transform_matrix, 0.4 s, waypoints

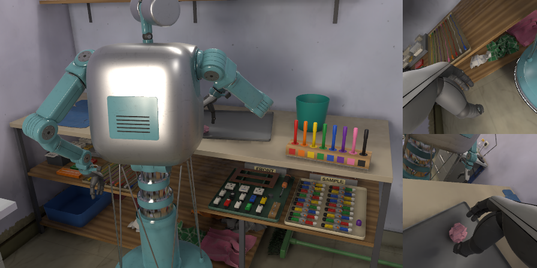R 414 -133 820, 0 0 -100, -31 95 0, 66, tips 15 6 125, 24 87 125, 7 87 126. L 111 323 564, -26 0 -97, -97 0 26, 46, tips 15 -16 124, 21 -77 125, 4 -77 125. Base. Camera -1258 -467 1456, 91 19 -38, 19 -98 -4
right matrix: -0.952 -0.305 0.001 0.414 -0.305 0.952 -0.003 -0.133 0.000 -0.003 -1.000 0.820; gripper: 0.066; thumb: 0.015 0.006 0.125; index: 0.024 0.087 0.125; middle: 0.007 0.087 0.126
left matrix: -0.003 -0.966 -0.259 0.111 -1.000 0.004 -0.001 0.323 0.002 0.259 -0.966 0.564; gripper: 0.046; thumb: 0.015 -0.016 0.124; index: 0.021 -0.077 0.125; middle: 0.004 -0.077 0.125
base: 0.000 0.000 0.000

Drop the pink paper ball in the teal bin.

right matrix: -0.955 -0.298 -0.006 0.413 -0.298 0.955 -0.008 -0.133 0.008 -0.006 -1.000 0.793; gripper: 0.054; thumb: 0.015 0.011 0.125; index: 0.024 0.079 0.125; middle: 0.007 0.079 0.126
left index: 0.021 -0.078 0.125
